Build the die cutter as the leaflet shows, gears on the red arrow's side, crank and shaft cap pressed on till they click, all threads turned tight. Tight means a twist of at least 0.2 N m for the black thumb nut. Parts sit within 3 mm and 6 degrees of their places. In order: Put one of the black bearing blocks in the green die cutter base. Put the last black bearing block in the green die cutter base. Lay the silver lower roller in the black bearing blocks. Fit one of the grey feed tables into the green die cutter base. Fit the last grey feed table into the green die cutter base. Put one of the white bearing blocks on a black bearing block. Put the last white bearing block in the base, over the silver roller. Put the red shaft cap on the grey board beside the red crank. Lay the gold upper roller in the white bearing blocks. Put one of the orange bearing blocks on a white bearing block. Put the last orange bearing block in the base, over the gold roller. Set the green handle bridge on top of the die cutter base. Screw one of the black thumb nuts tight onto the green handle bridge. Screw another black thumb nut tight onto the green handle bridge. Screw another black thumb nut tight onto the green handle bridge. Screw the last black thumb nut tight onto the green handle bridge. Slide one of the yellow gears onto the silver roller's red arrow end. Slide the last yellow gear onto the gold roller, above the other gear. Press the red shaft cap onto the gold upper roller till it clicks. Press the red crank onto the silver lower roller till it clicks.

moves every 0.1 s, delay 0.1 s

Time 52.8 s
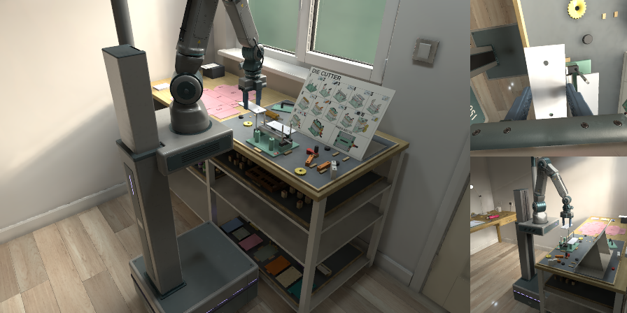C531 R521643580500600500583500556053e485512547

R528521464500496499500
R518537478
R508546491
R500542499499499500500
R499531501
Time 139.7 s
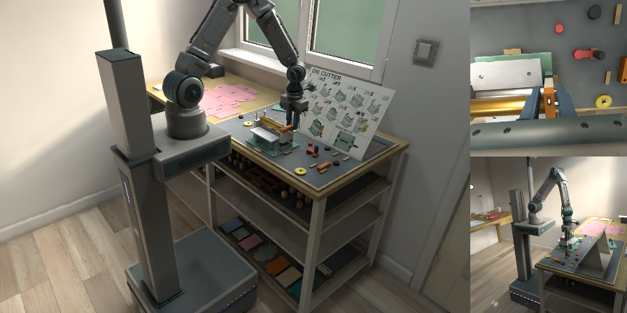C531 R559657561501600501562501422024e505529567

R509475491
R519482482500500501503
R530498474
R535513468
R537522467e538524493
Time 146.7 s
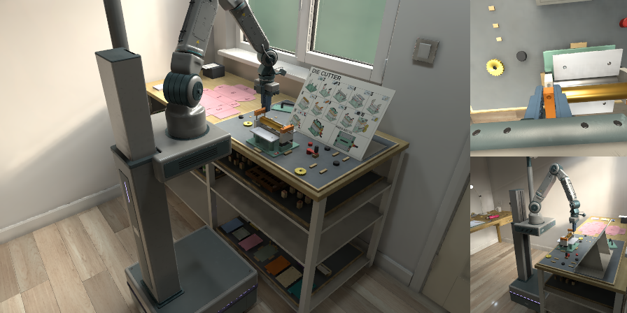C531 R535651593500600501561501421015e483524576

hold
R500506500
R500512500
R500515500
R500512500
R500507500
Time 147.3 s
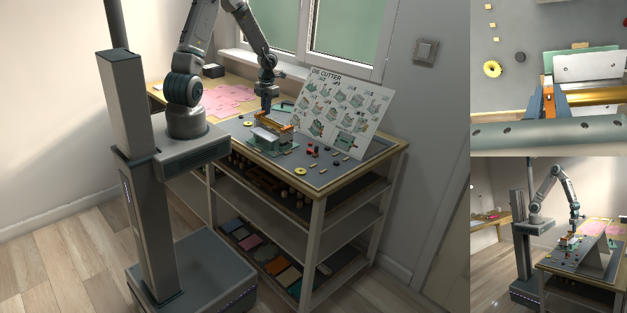C531 R535655593500600501561501421015e485525578

R500503500500500500510
R500500500500500500509
hold
hold
hold
hold
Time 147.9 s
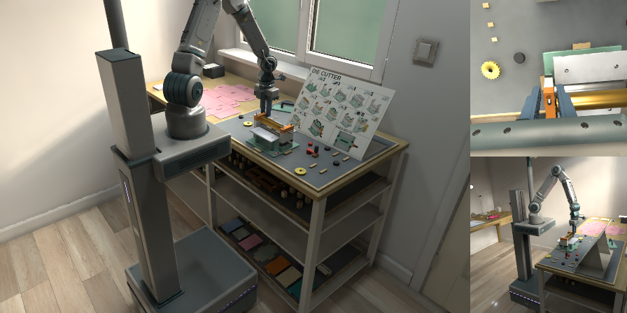C531 R535657593501600501561500420024e486526579

R501489501500499500500
R503479505500496500508
R510480520500484500500
R519489536500471500508
R526496549500463501500e515516517
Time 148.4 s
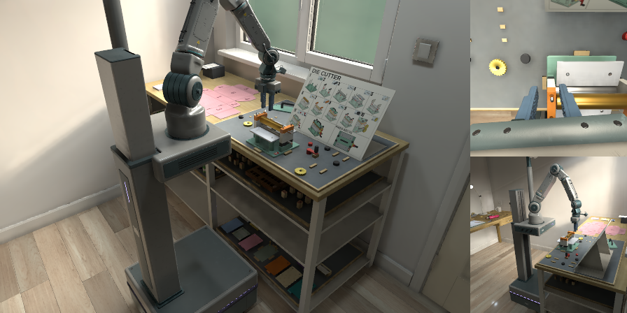C531 R537650598501600501572500430041e484524577

R527497553500459501509
R527497553500458500500
R527498553501458500508
R527498553501458500500
R527498553501458500509
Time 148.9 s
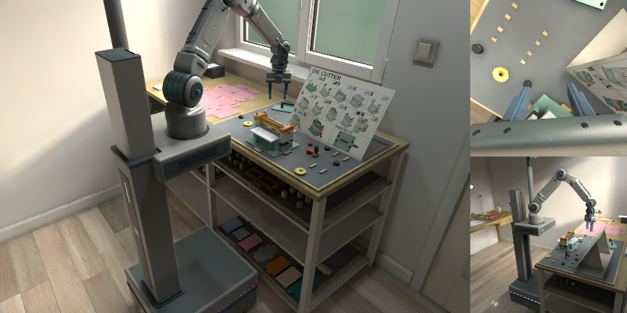C531 R553648624499600501600501495057e494534585

R527497553500458499500
R528498553500459499509e524538519
R528498553501459500500e524544520
R528499552501459500506
R526507548501462500500
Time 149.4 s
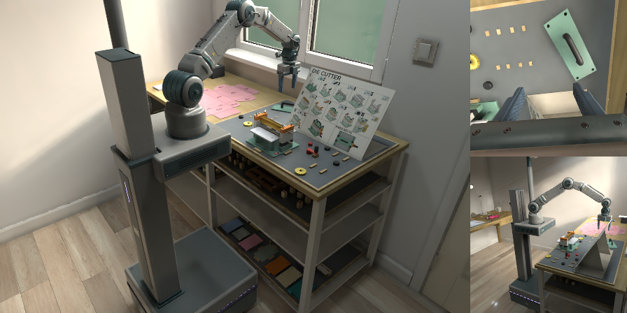C531 R567647650499600500577501563081e507552594

R522518542501468500500
R514534528501479500500
R507546513501490499500
R502544504501497499500
R500534501
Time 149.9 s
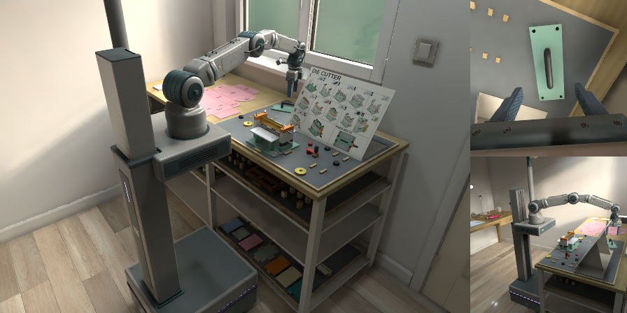C531 R576661664499600500546500589081e517582601

R500519501
hold
hold
hold
hold
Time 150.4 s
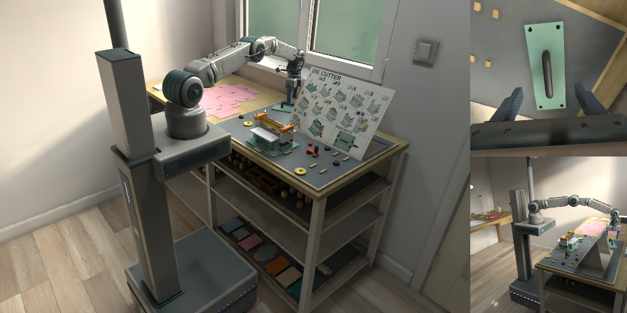C531 R576668664500600501546500589081e518588602

R496510502
R493520503
R491529504
R494528503
R496523501
R499514500
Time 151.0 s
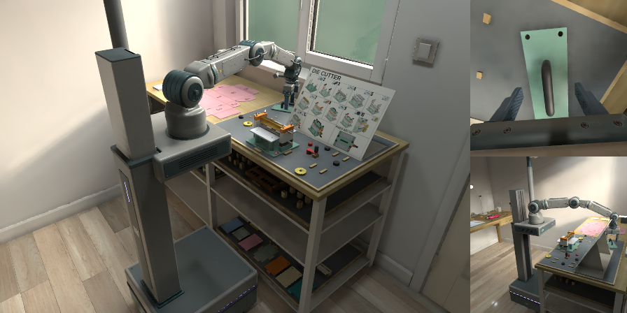C531 R573678666499600501546500589081e517593603

R500506500
hold
hold
R500500500500500500460
R500500500500500500460
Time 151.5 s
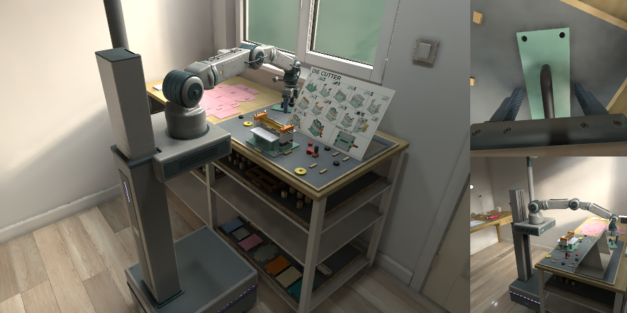C531 R573682666500600501546500589081e517595604

R500500500500500500460
R500500499500500500490
R500500499500500500490
R500500500500500500490
hold
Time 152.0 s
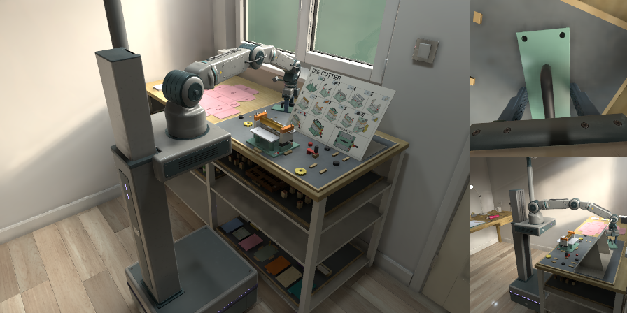C531 R573682666500600501546499589065e517595604

R500500500
hold
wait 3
R500488500
R500475500
R501458500
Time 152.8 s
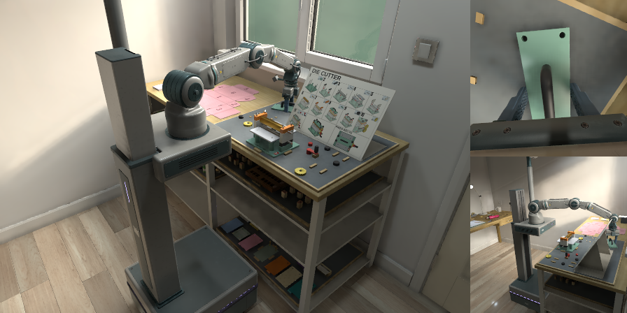C531 R573679666500600501546500589065e517594604

R499450498
R495445495500501500500
R488447489500502500500
R479456479500504500500
R470467470500505500500e475434483
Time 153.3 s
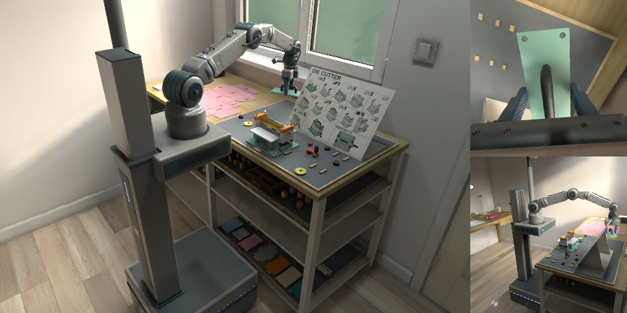C531 R570655663500600501548499588065e514574601

R464474464500506500500
R461476463499506501500
R462477462499506501500
R463479462499506501500
R465480460499507500500
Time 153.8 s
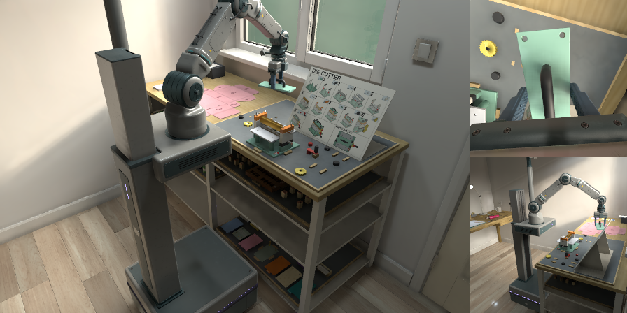C531 R551642646500600501557499582065e501543590

R468483457499507500500
R479491451500507500500
R491499446500506501500
R501506444500506501500
R504509444499506500500e498487479
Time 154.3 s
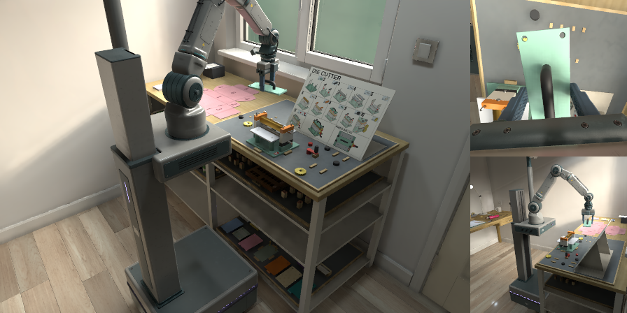C531 R539638622500600502566499575065e490526575

R505510444499507500500e499489481
R505510444500507500500e501491481
R506510444500506500500
R506510444500506500500
R505509447499506500500
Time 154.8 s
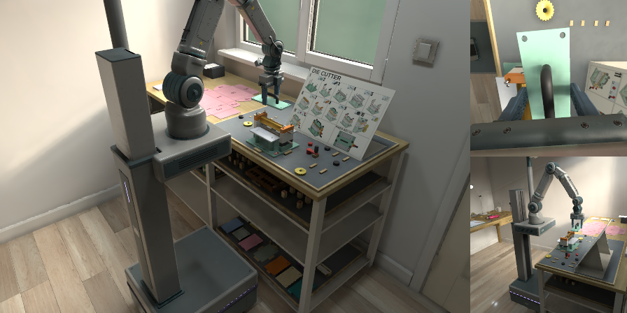C531 R540643594500600501574499567065e490520564

R505509450499506500500
R504507459499504500500
R503505470500503500500
R502502485
hold
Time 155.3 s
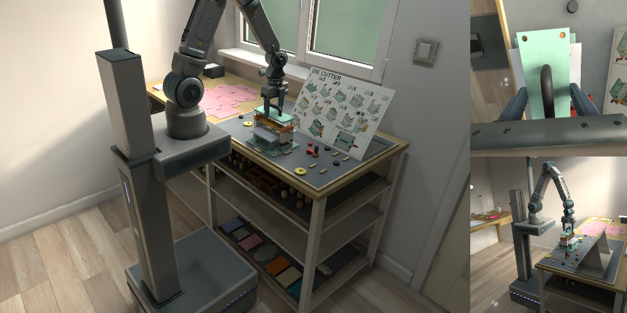C531 R541647573500600501579499561065e492518556

hold
hold
hold
R500501500
R499503500
R499505500
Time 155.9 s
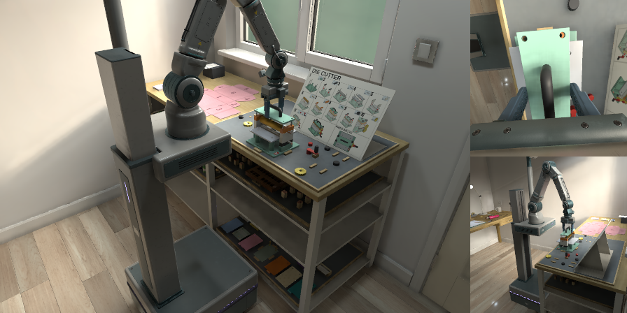C531 R541648573500600501579499561065e493518555

R500506500
R500506500499500501500
R500506500
R500506500500500500500
R500506500
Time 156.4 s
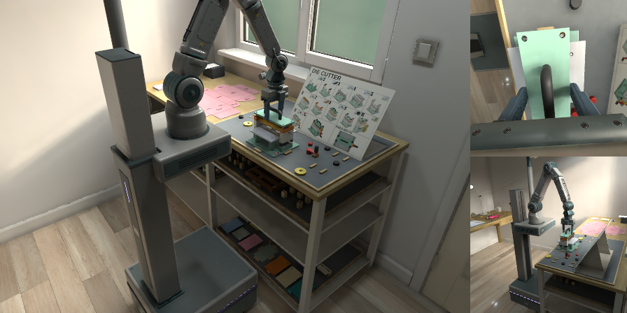C531 R541651573499600500579500561065e495520557

R500499500
hold
hold
R500500500
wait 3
R500501500
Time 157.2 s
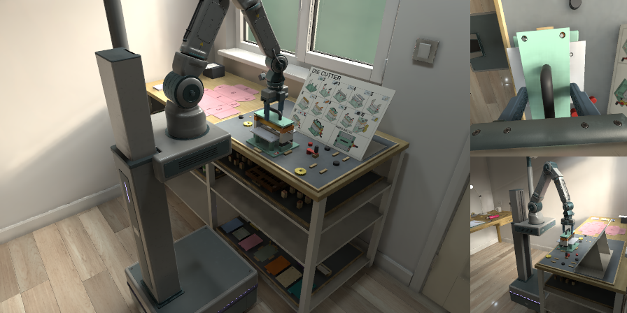C531 R541651573500600501579500561065e495520557

R500503500
hold
R501503500
hold
R500503501
hold
R499503501
R499503500
hold
R499503499
hold
R500503499
hold
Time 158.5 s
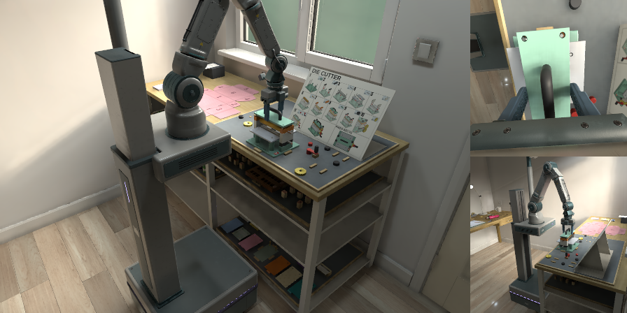C531 R541651573500600501579500561065e495520557

hold
R500503500
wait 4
R501503500
hold
R501503501
hold
R500503501
R499503501
R498503500
hold
R499503499
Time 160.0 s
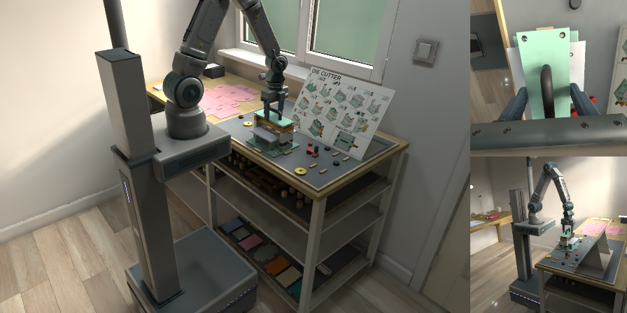C531 R541651573500600501579499561065e495520557

R499503498
R500503498
R501503499
hold
R500499501
R499499501
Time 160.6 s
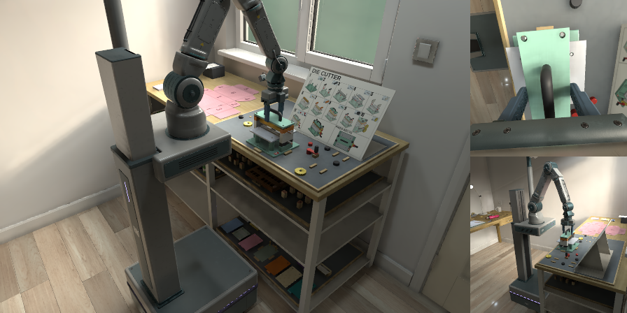C531 R541652572500600501579500561065e496520557

hold
hold
R500500500
R500502500
R500504500
hold
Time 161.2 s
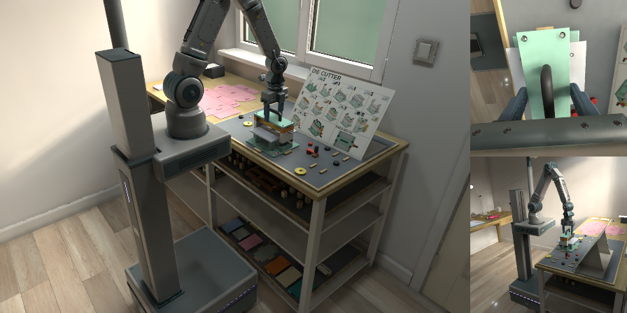C531 R541652573500600501579500561065e496520557

R500501500
hold
hold
R500500500500500500510
R500500500500500500509
hold
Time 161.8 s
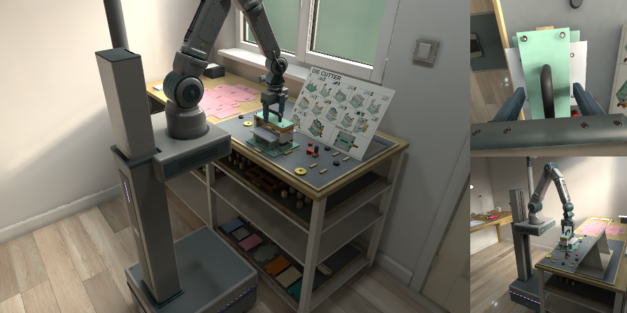C531 R541653573500600500579500561075e497521558

hold
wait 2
R500490500
R500478501
R499464504500501500500
R497460509500502500489
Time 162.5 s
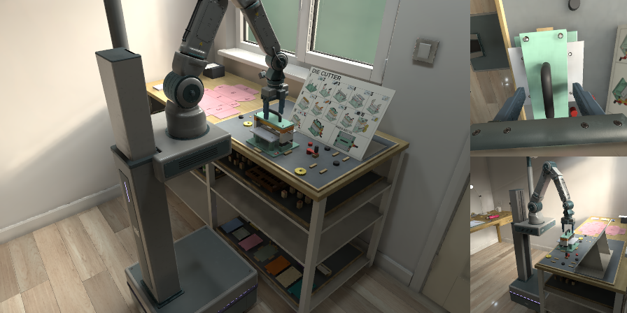C531 R541647573500600501579500561074e494519556

R494473525500505500500
R489493540500508500485
R488509550500509500500
R487517550500509500493
R488523546500509500500
